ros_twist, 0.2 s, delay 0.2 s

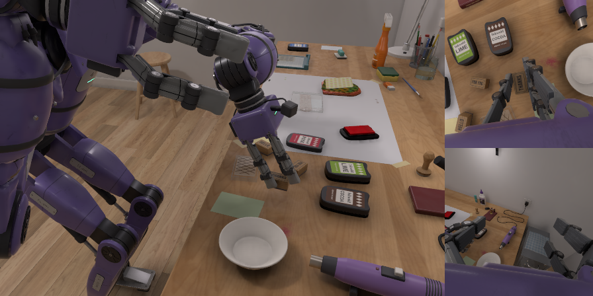R 559 -421 415, 92 21 -32, 22 -98 -1, 128. L 609 -142 79, 46 -6 -89, -13 -99 0, 29. Camera 640 -799 533, -21 83 -52, 97 25 0

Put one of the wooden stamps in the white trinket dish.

right_twist: {linear: {x: 0.000, y: 0.001, z: 0.000}, angular: {x: 0.00, y: 0.00, z: 0.00}}
right_gripper: {position: 0.128}
left_twist: {linear: {x: -0.036, y: -0.231, z: 0.006}, angular: {x: 0.02, y: 0.02, z: -0.61}}
left_gripper: {position: 0.000}
